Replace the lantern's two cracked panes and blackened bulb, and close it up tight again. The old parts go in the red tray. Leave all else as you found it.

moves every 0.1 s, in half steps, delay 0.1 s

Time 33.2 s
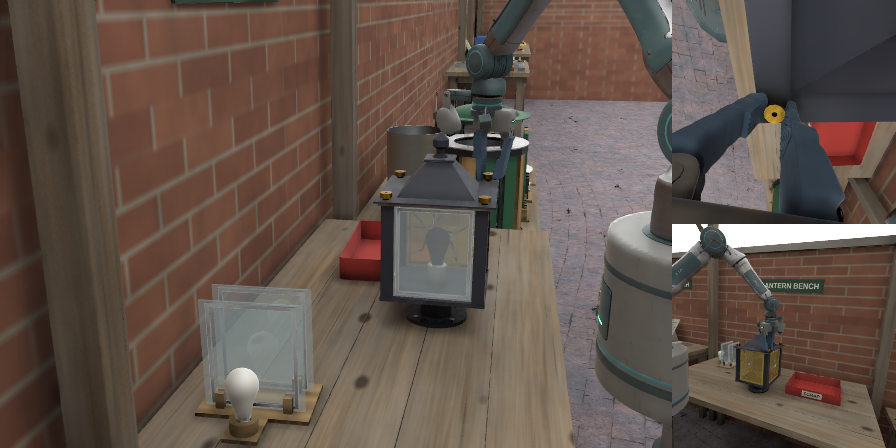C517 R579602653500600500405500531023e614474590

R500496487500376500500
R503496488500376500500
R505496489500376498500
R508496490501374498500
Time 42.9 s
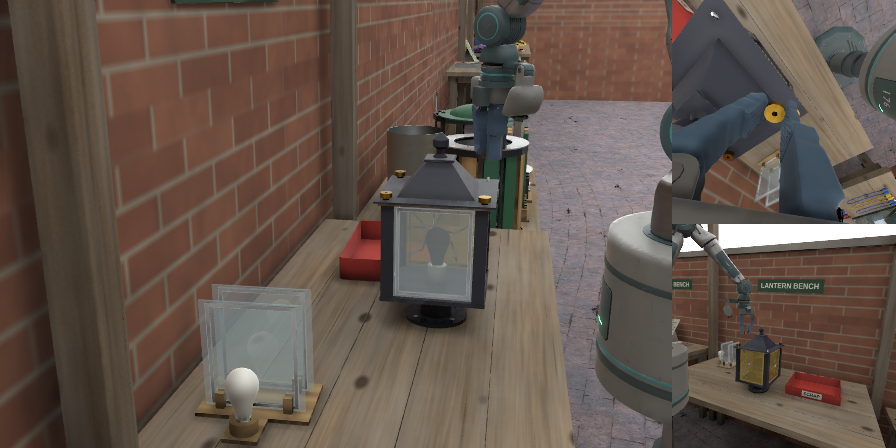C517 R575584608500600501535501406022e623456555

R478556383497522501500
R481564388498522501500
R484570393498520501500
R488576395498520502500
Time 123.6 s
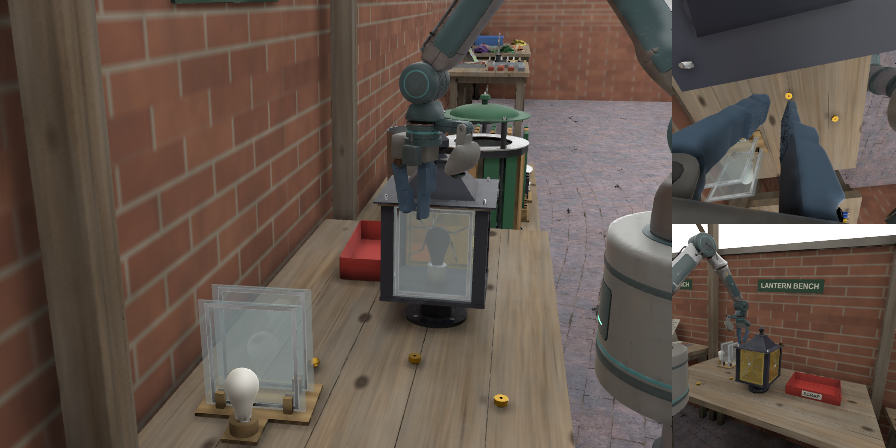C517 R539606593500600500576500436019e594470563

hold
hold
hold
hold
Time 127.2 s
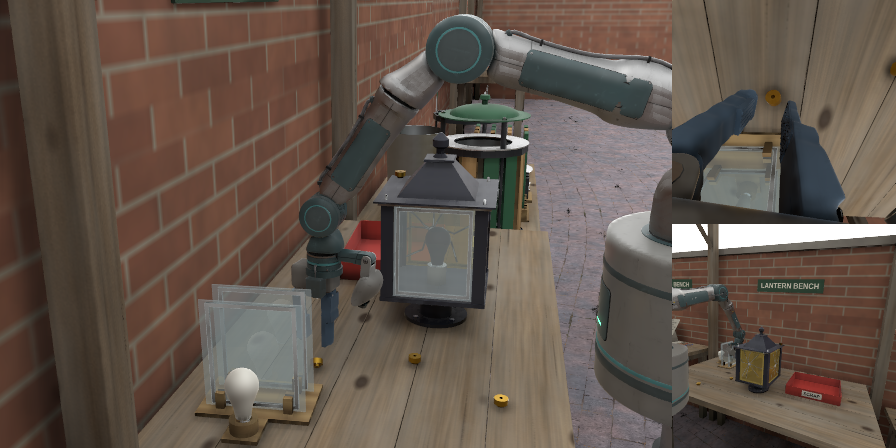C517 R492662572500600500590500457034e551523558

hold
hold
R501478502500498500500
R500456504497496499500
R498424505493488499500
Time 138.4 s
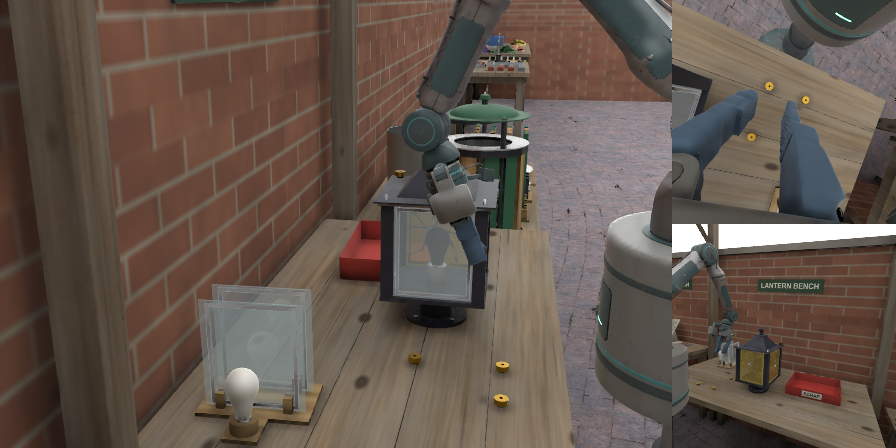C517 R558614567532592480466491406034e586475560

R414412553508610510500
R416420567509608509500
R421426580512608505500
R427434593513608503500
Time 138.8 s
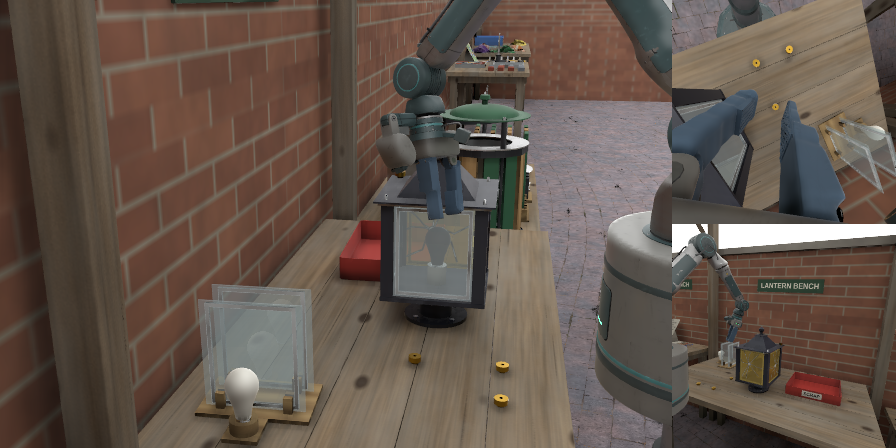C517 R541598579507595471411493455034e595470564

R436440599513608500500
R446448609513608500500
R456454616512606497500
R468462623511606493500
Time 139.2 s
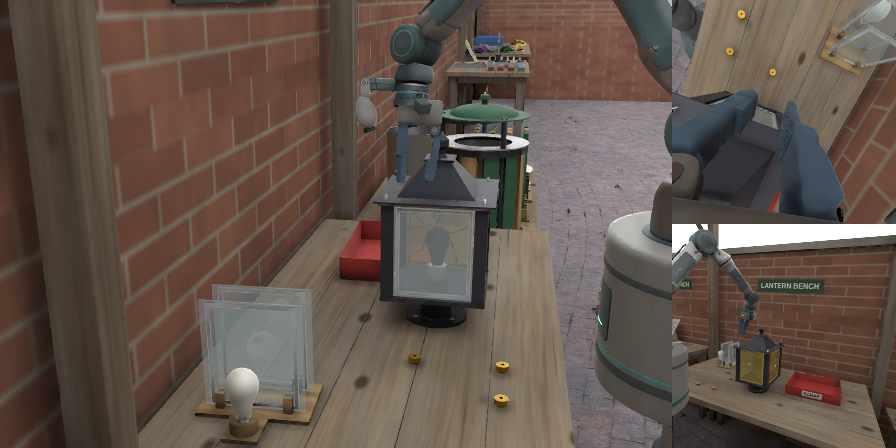C517 R530589598491597480402495519034e598469566

R477468627512608490500
R488478629510608488500
R498484630507608487500
R510492630504608487500
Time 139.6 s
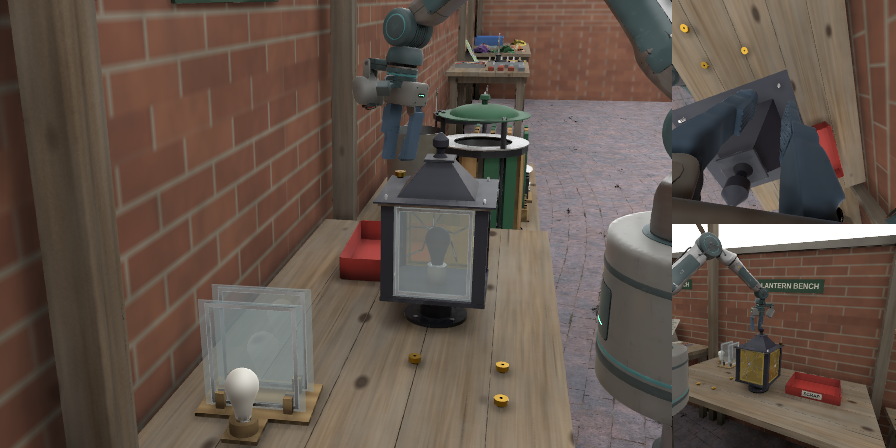C517 R525583627490599496449498586034e597474575

R519498628503606488500
R529508625500598487500
R535518619500586488500
R539532608498566490500
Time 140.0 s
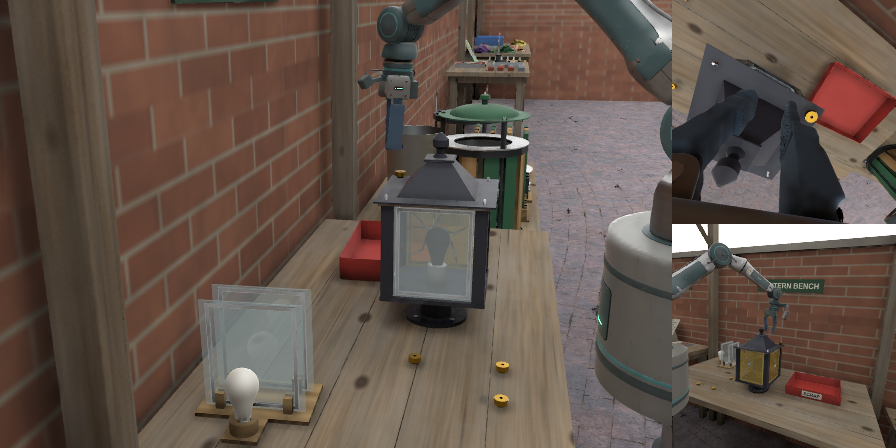C517 R530584653497600500515500599034e593485589

R538540587499544494500
R528542557501522498500
R515536526502508499500
R507520506
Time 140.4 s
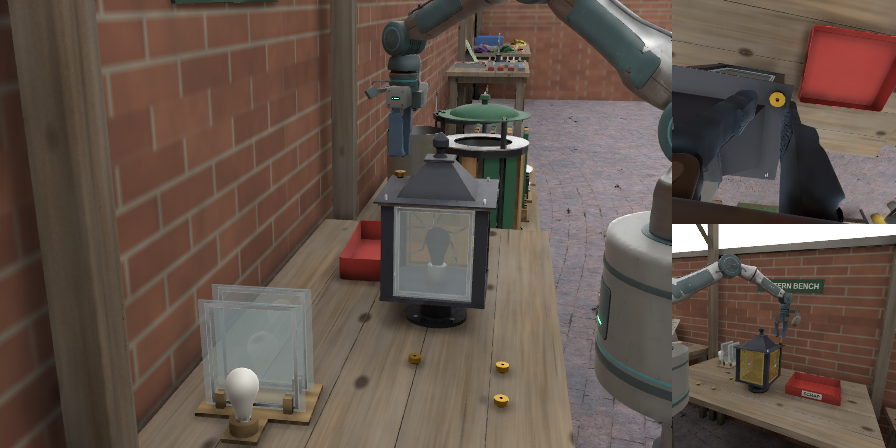C517 R535592667500600499535501594034e593494598

hold
hold
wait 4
R500498494
hold
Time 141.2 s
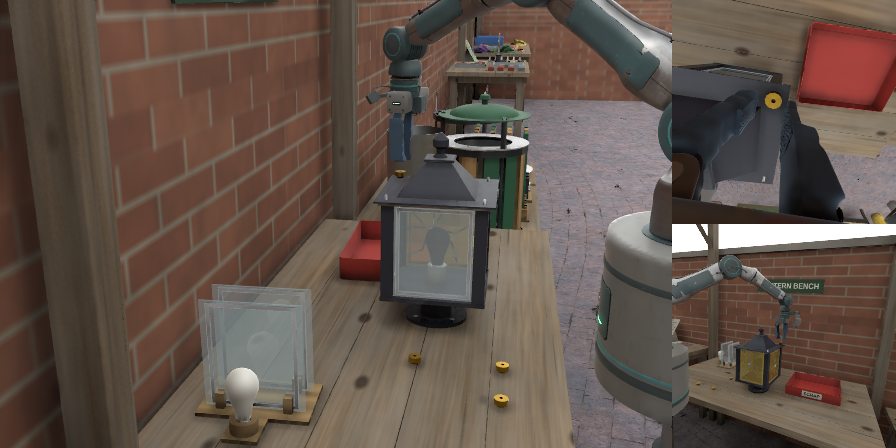C517 R535593667500600500535500594034e593495598

hold
R502496495
hold
hold
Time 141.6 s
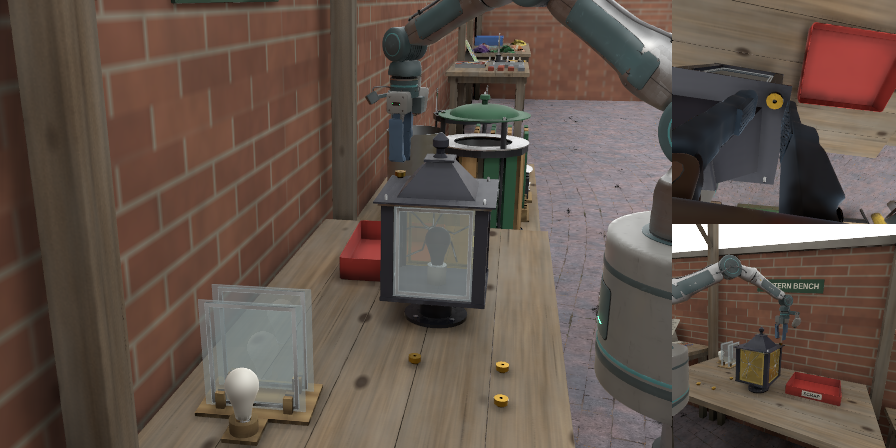C517 R535594667500600500535500594034e593495598

R503510497500510500500
R505524496500520500500
R505536496500520500500
R503534497502512499500
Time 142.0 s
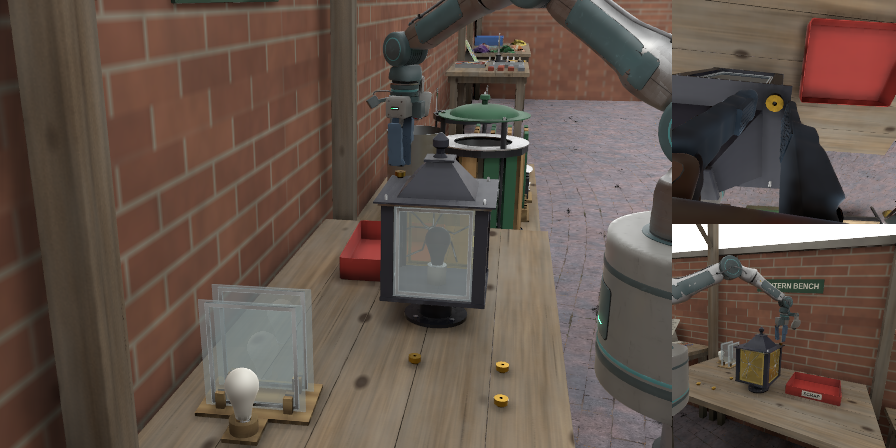C517 R536598666500600499544500590034e592496599

R500528496
R498518492
hold
R502500495
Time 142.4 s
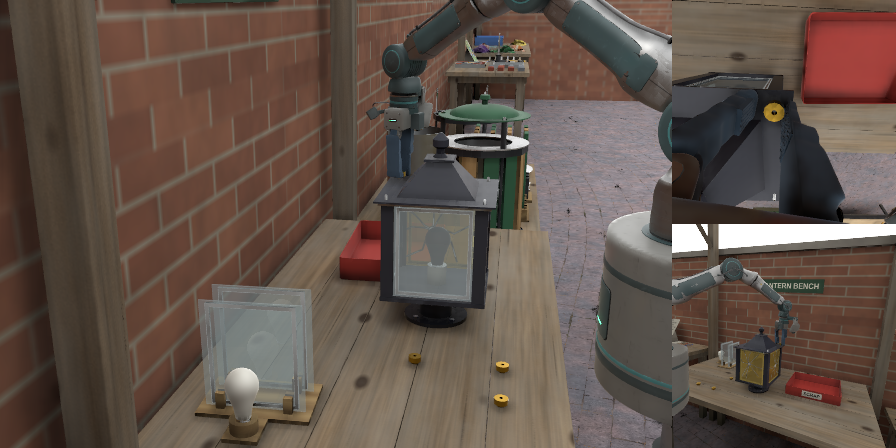C517 R535603666501600500546499589034e591497599

hold
R502498495498500501485
hold
hold
hold
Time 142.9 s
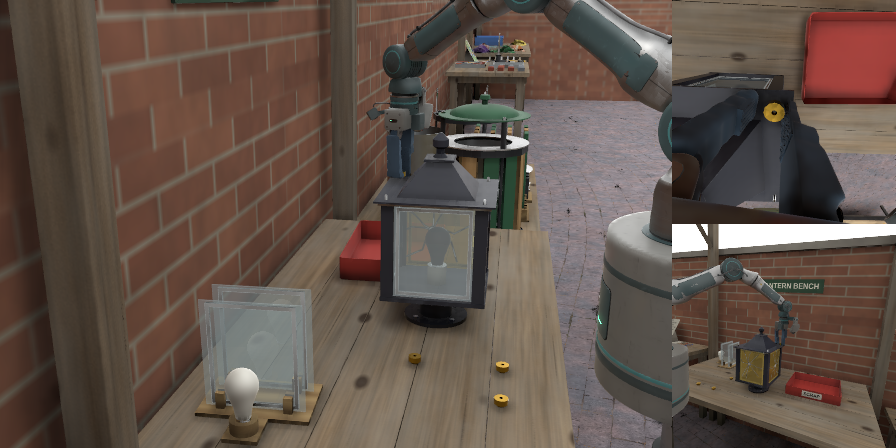C517 R535603666500600500546500589024e591497599

hold
R502498495500500500500
R500498496500500500494
hold
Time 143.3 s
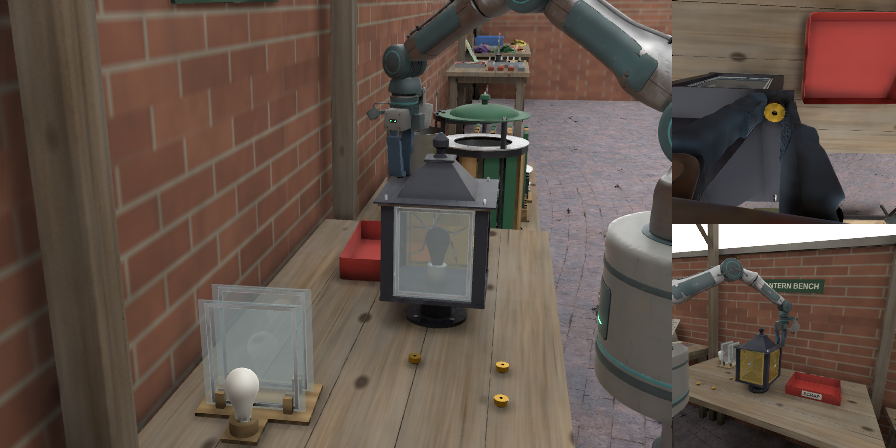C517 R535603666500600500546500589023e591497599

hold
R498496496500472500500
R496496497500440500500
R492496497500408500500
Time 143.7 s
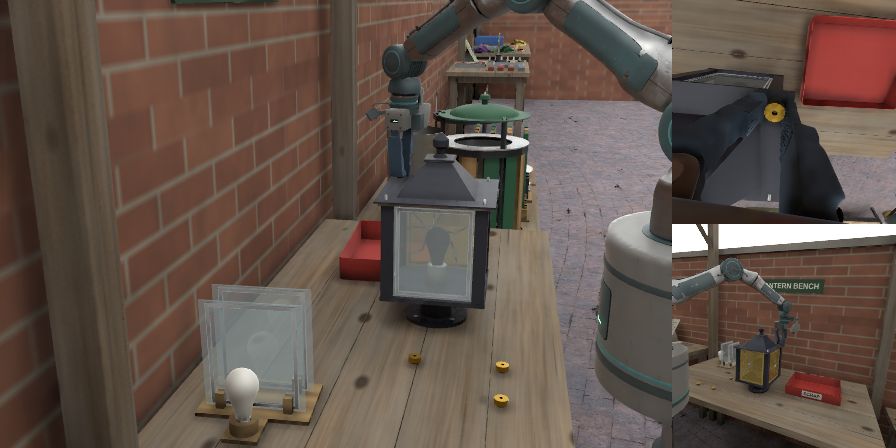C517 R535603666501600500535500594023e591498599

R491494497500390500500
R489494493500380500500
R491494491500376500500
R491494487499376502500
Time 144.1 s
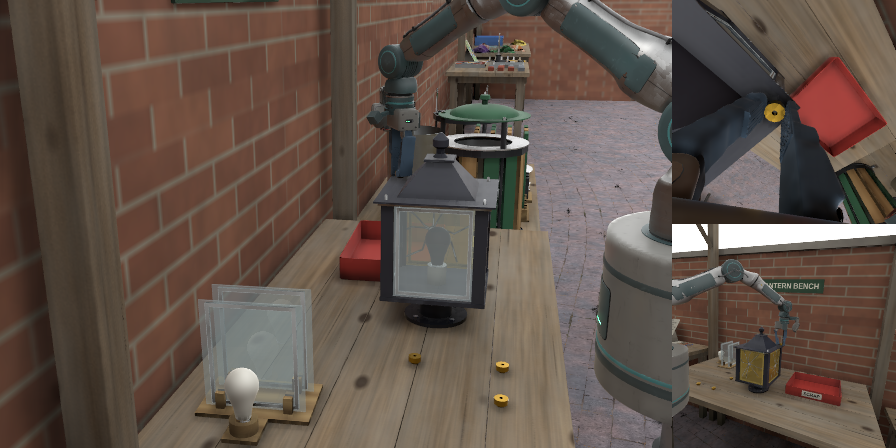C517 R533603666501600500452500588023e590499599

R494494485500376500500
R495494485500378500500
R498494484500378500500
R501494482500378500500
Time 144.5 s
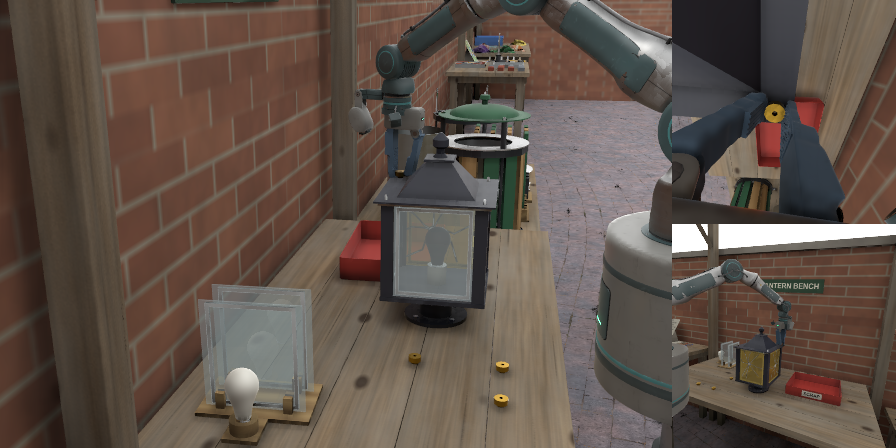C517 R531603664500600500402500521022e589498598

R502494483500376500500
R506494484500376498500
R507494485500378498500
R510494487501378498500
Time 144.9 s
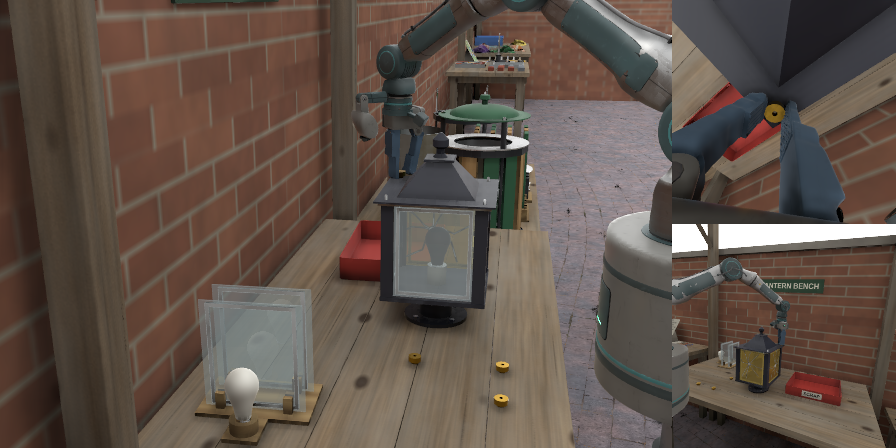C517 R532603662500600500414500449022e590497597

R511494488501378498500
R513494491501378499500
R514494492502378499500
R515494495502376499500
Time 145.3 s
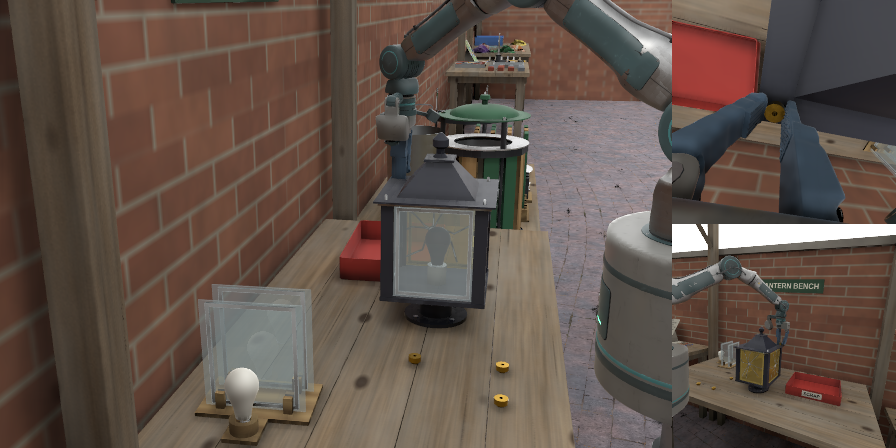C517 R534603661500600499492499400022e591495597

R514494497502376500500
R514494500502378500500
R512494502503378499500
R511494505503376499500
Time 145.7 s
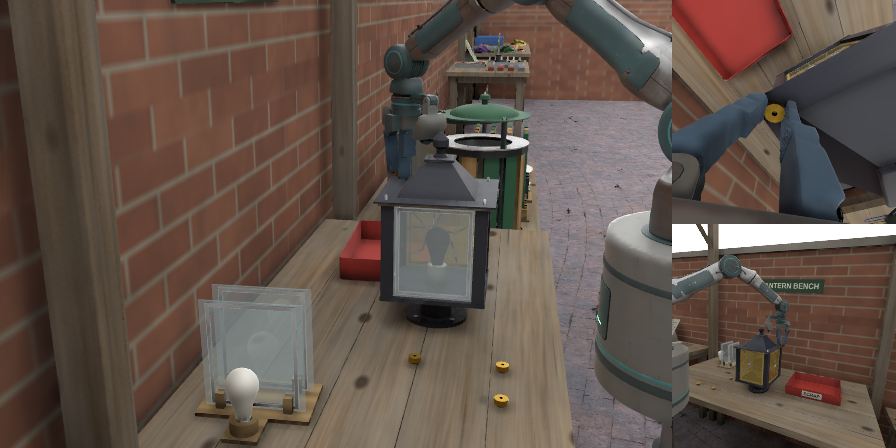C517 R536603661500600499561500421022e592494597

R509494505503376500500
R506494506502376499500
R505494507502380499500
R503494506502396500500
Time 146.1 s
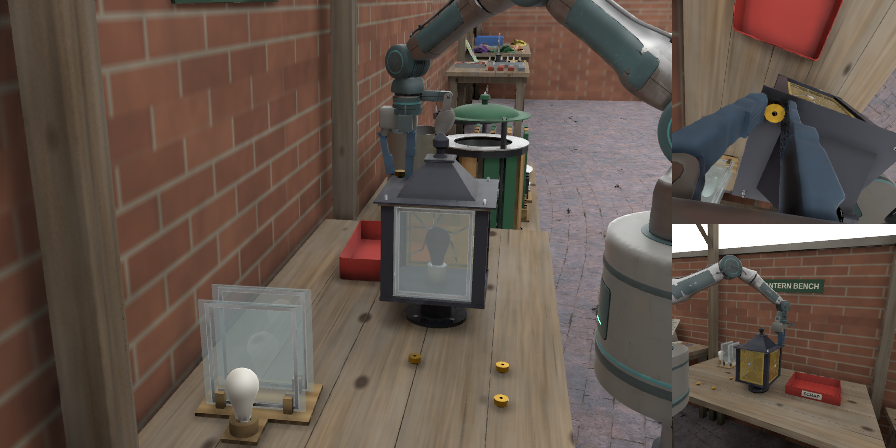C517 R537603664500600499600500505022e592495598

R502494502502418500510
R502494498502452500500
hold
hold
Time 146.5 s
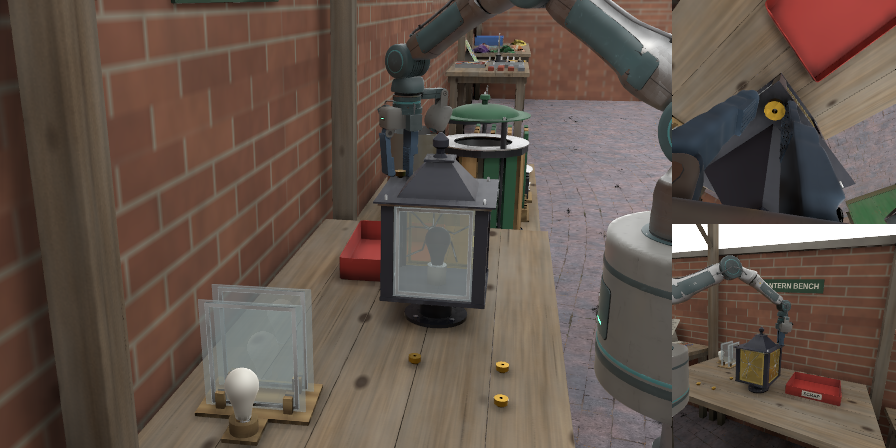C517 R537602664500600500591500541033e592495598

R500498500500504500500
R503498497500528500500
R508498492500558500500
R509496488499592502500
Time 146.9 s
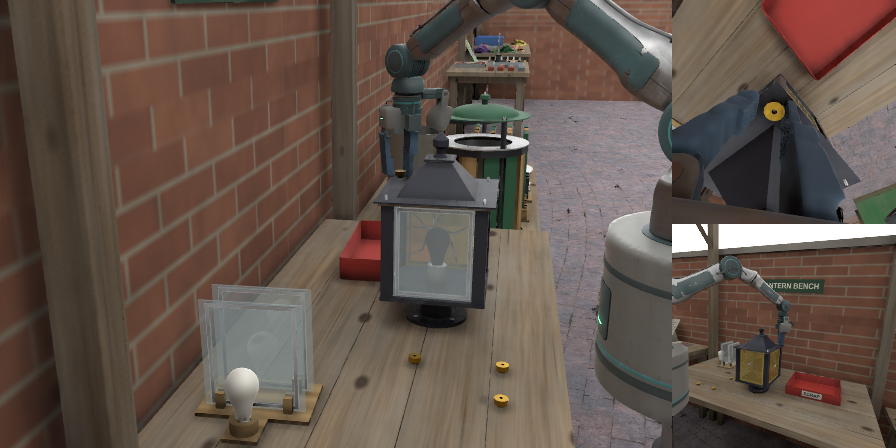C517 R537602664501600500595499530033e592495598

R504496484500612502500
R499496482500622500500
R493496483500624500500
R492498484498624501500
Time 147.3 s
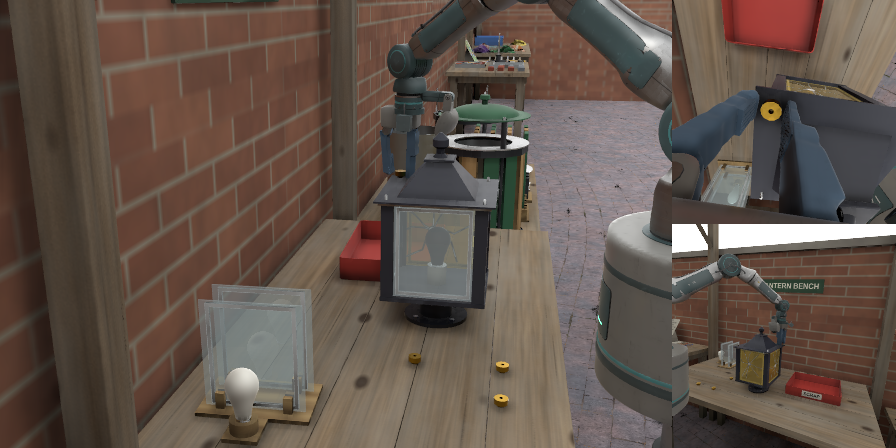C517 R537602661500600500584500445033e592493597

R488498486498624501500
R487496490499624501500
R485496493500626500500
R487496495498626499500
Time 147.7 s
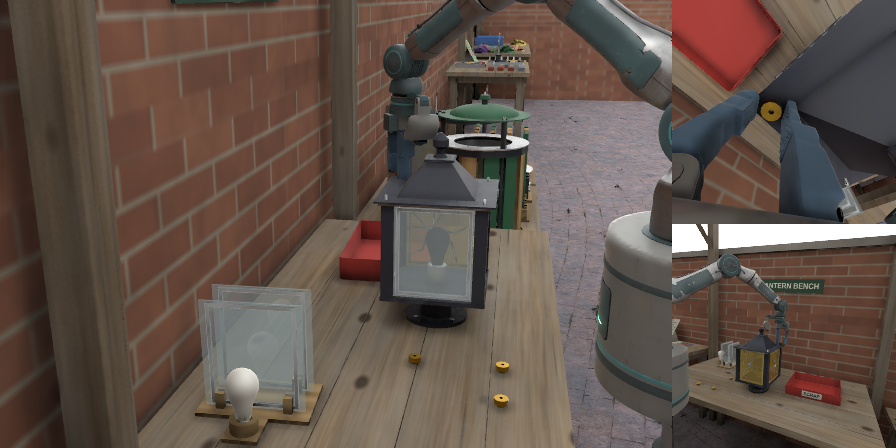C517 R534602660500600500512500401033e591493596

R486498498498624500500
R488496503500624502500
R489498506501624502500
R491496508500624500500
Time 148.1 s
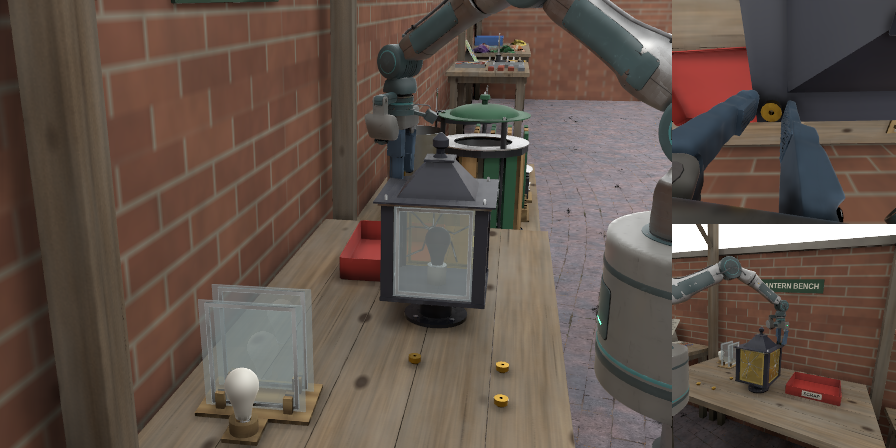C517 R532602660500600500431500427033e590496596

R494498511499624501500
R497498512499624502500
R501498513499626502500
R504496513500626500500
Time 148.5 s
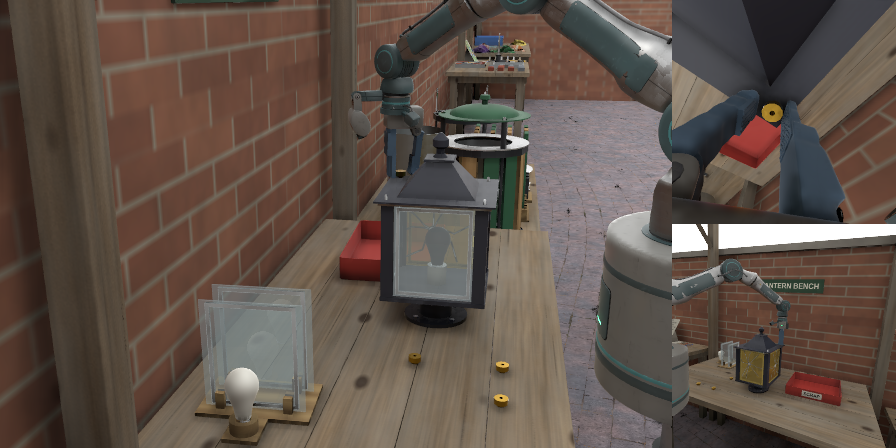C517 R530602663500600500400500495033e589498598

R507496514500624500500
R509496510500624500500
R513496507500624500500
R514496504500624500500
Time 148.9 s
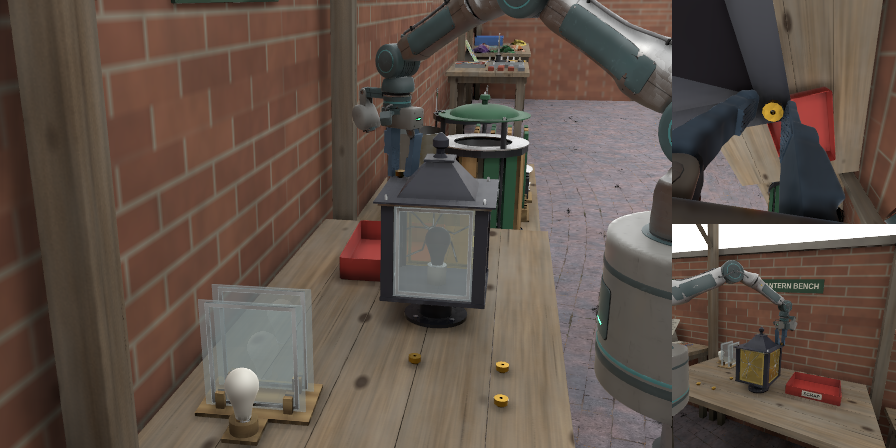C517 R532602666500600500440500580033e589499600

R516496502500624500500
R518496499500624500500
R517496497500622500500
R514498492500606500500
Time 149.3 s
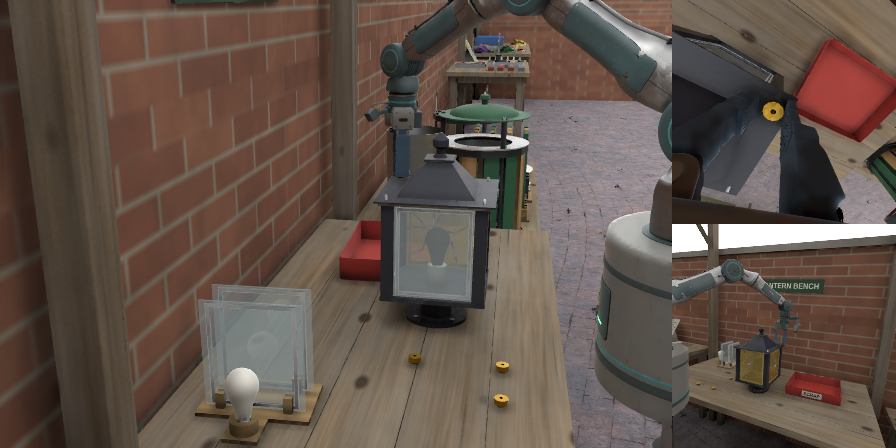C517 R535602667500600500522500597033e591498600

R508498490500582500487
R504498489500546500500
R500496493500518500500
hold
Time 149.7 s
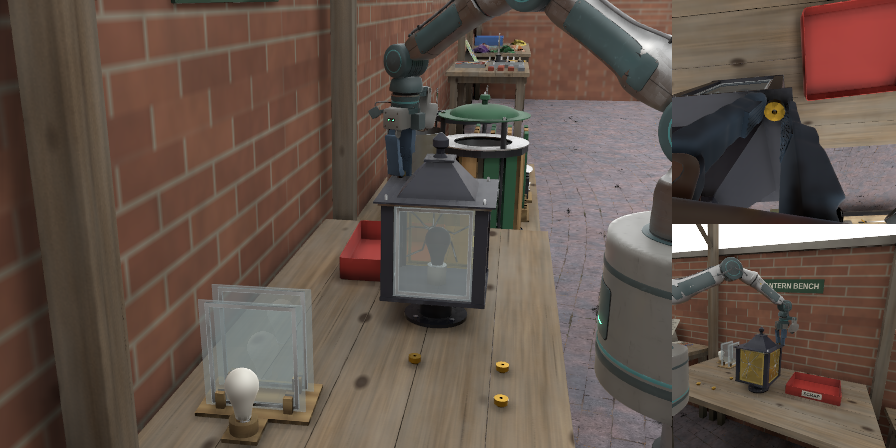C517 R536602666500600500558500582023e592497599

hold
R500496497500500500495
hold
hold
R499498498501470502500
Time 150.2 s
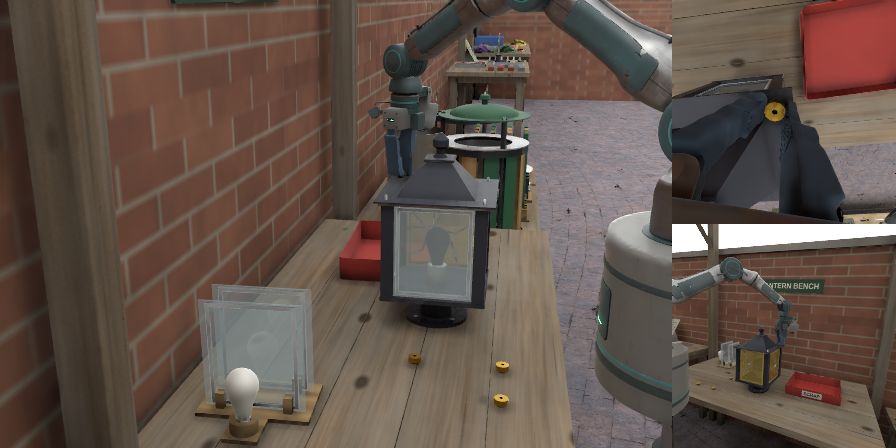C517 R536602666501600500558500582023e591497599

R496498501501438502500
R493498500500406500500
R490498498500388500500
R489498497500378500500
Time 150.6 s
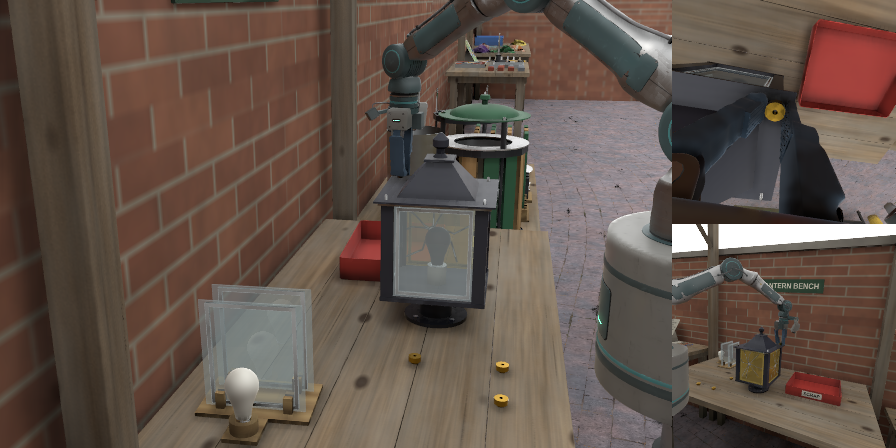C517 R535602666501600500514500599023e591498599

R488498492500376500500
R490498490500376500500
R490498487500376500500
R493498485500376500500
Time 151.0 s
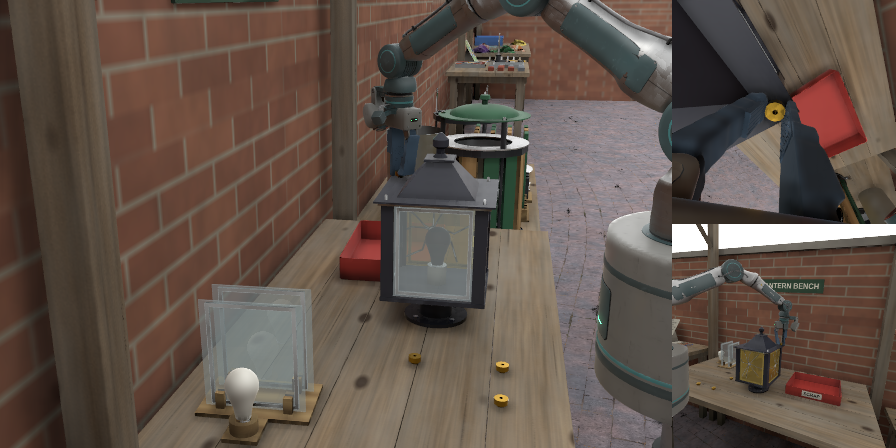C517 R532602666500600500434500575022e589499599

R495498483500376500500
R499498482500376500500
R500498481500376500500
R504498482500376500500
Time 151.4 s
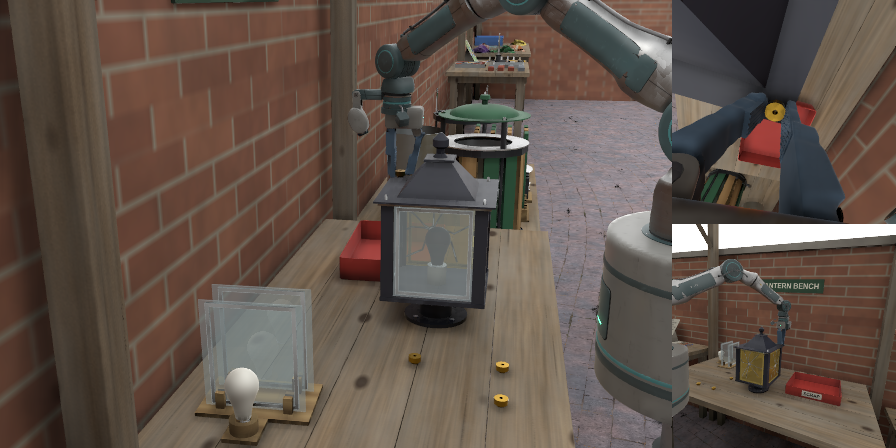C517 R531602664500600501400500508022e589498598

R507498481500376500500
R511498483501376498500
R512498484499376497500
R516498487500376497500
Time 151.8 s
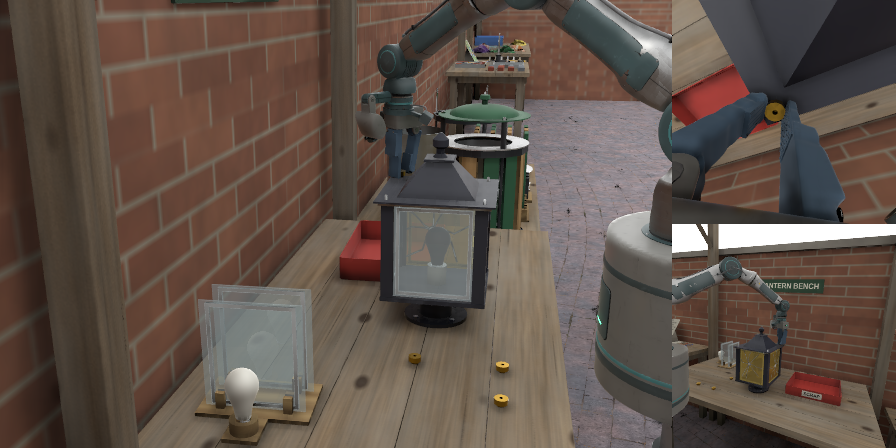C517 R532602661499600501438500422023e590495597

R515498490501376497500
R517498494501376497500
R518498496502376498500
R516498499502376498500
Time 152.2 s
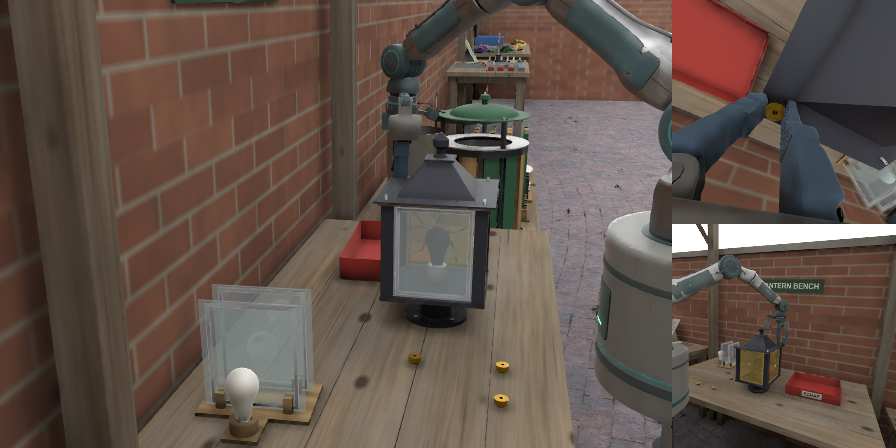C517 R534602661499600500509500400023e591494596

R514498502503374499500
R513498505501374498500
R510498507501376499500
R508498509503376498500
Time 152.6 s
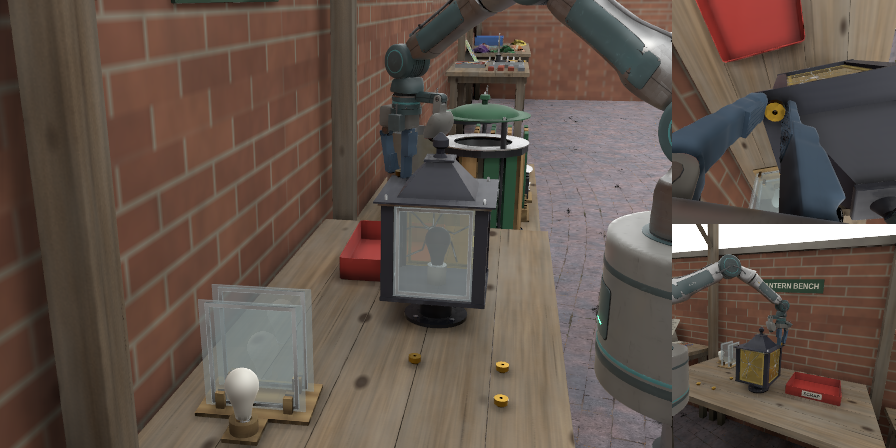C517 R536602662500600499582500443023e592494597

R506498508504378498500
R503498508502394500500
R502498506502418500510
R502498502502454500500
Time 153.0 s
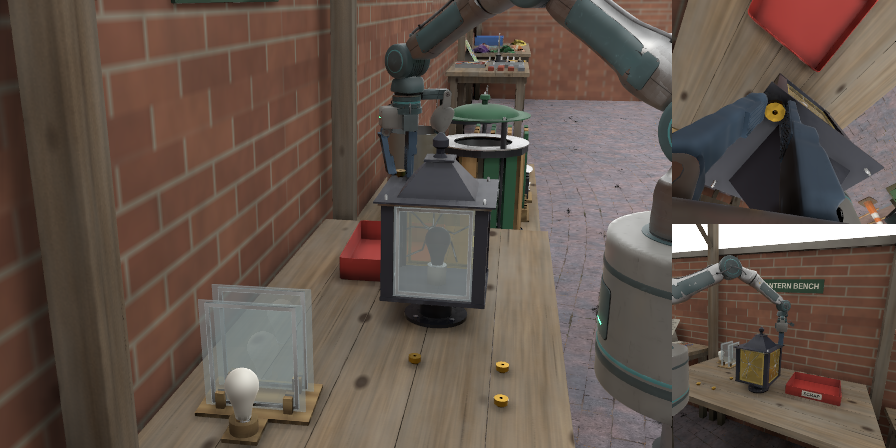C517 R537602664501600499596500529022e592496598

R503498499502482501500
R501496498
R501496498500506500500
R504496495500530500500
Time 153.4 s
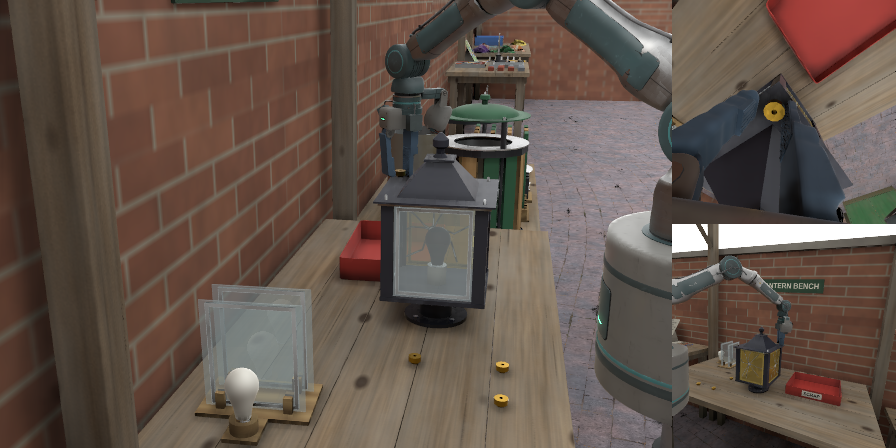C517 R537602664501600500591500542033e592495598

R508496492499560502500
R507496488499590502500
R504496482500612500500
R497498480500622500500
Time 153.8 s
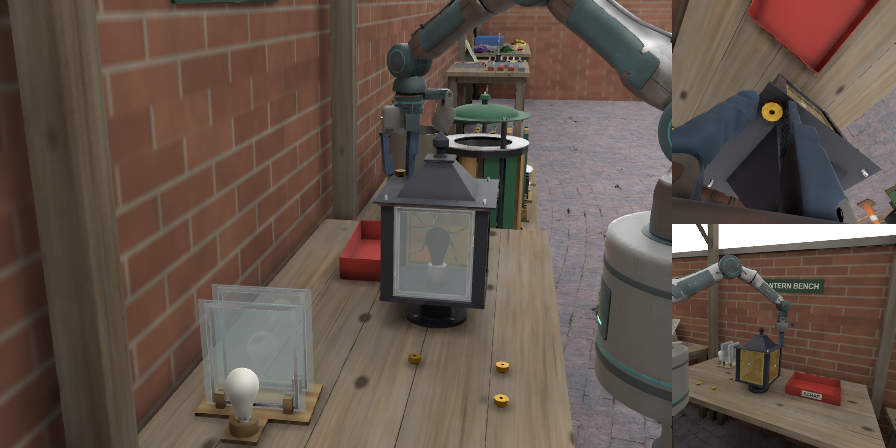C517 R538602663500600500600500496033e593494598

R493496483500624500500
R492496484498624501500
R490496488498624501500
R487498490499624501500
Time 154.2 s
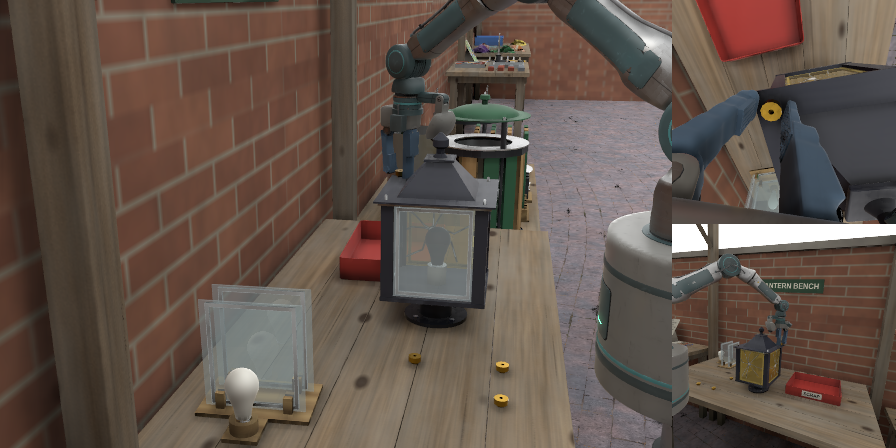C517 R537602661500600500570500429033e592493596

R486498492500626500500
R487496495500626500500
R486496498500624500500
R486496504498624502500
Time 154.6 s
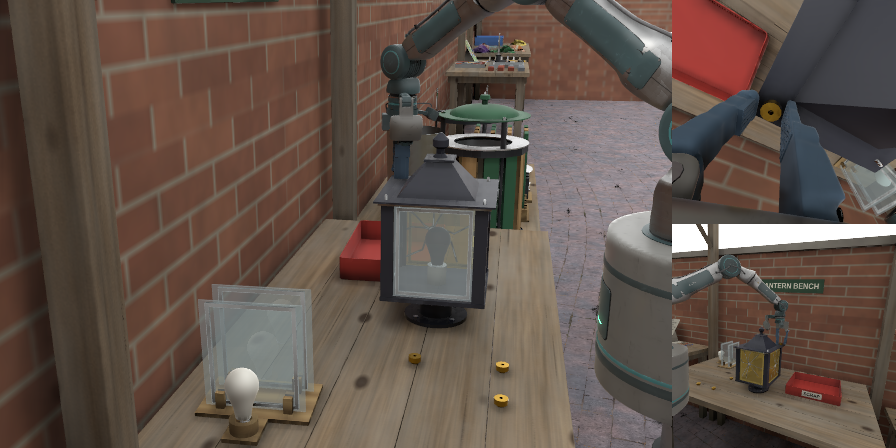C517 R533602660500600500479500402033e590494596

R487498506499624503500
R492498510498624501500
R494498511500624500500
R497496512500626500500
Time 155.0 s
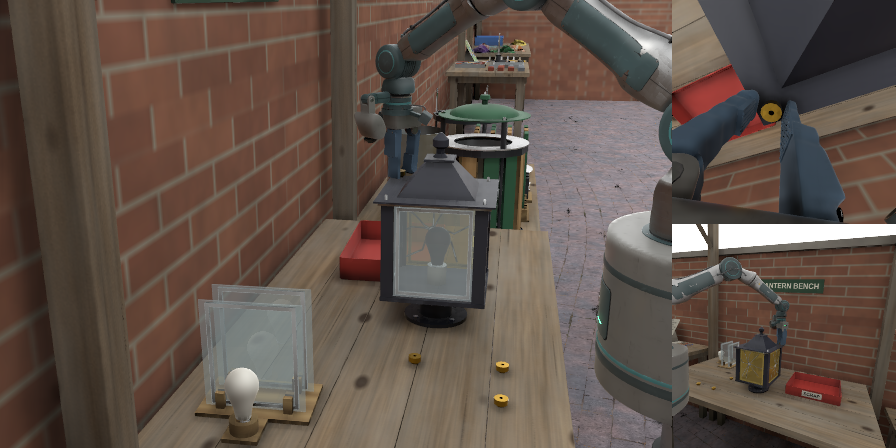C517 R531602662500600499412500453033e589497598

R501496513500624500500
R504496513500624502500
R507498512500624502500
R511498509500626500500
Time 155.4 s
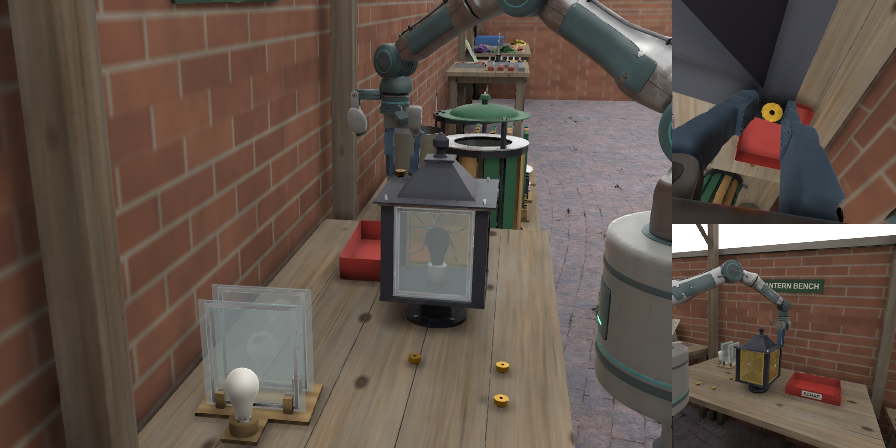C517 R531602665500600500407500537033e589499599

R514496508500624500500
R515496505500624500500
R516496502500624500500
R516496498500624500500
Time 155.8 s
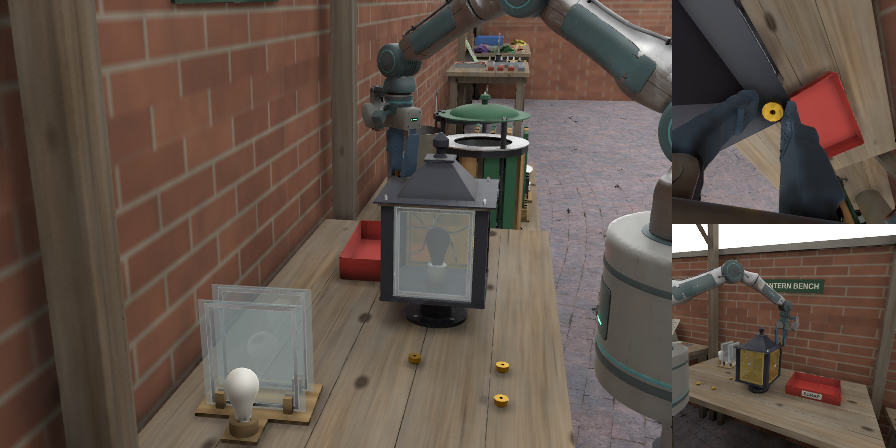C517 R533602667500600500469500595033e590499600

R515496495500622500500
R514496492500606500500
R508498492500582500487
R505498491500546500500
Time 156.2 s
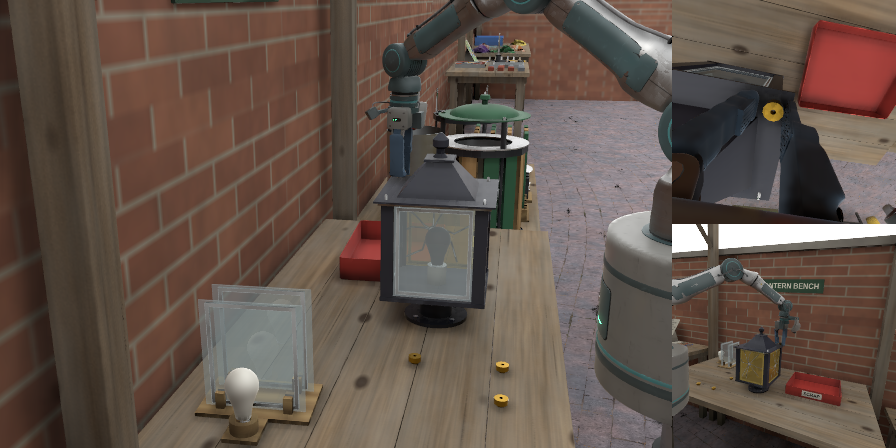C517 R536602666500600500546500589033e592497599

R500498493500518500500
hold
hold
hold
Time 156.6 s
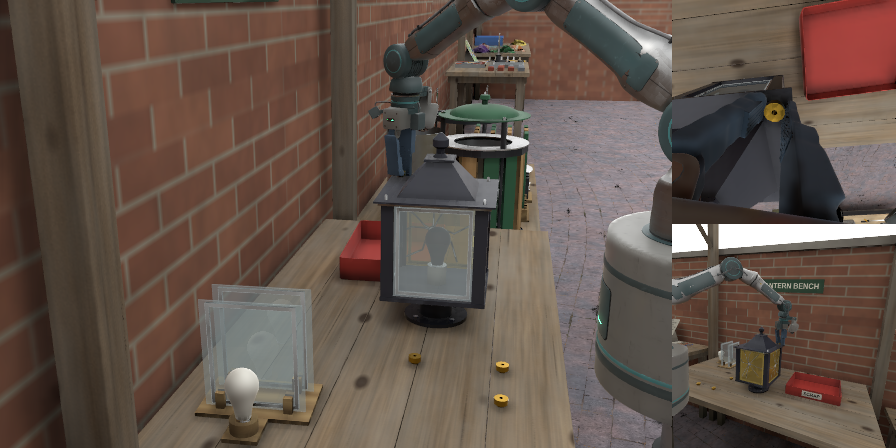C517 R536602666500600500558500582024e591497599

R500496497500500500495
hold
hold
R499498498500470500500
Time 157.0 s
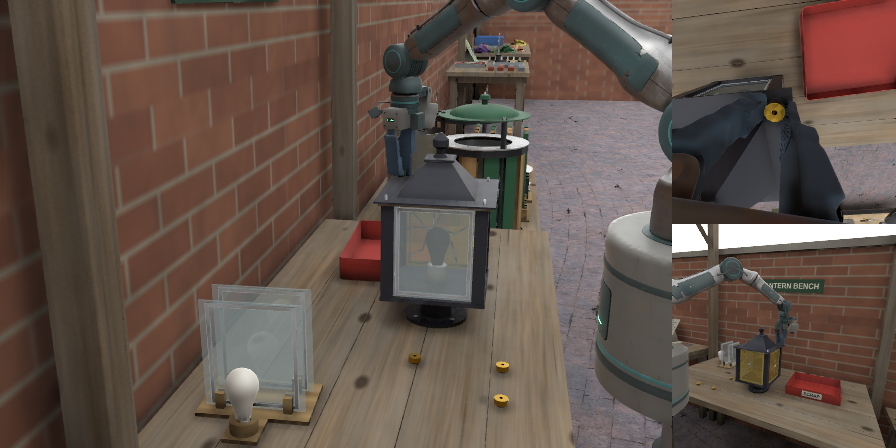C517 R536602666501600500558500582023e591497599

R496498498500438500500
R492498498500408500500
R490498498501390502500
R488498495500378502500
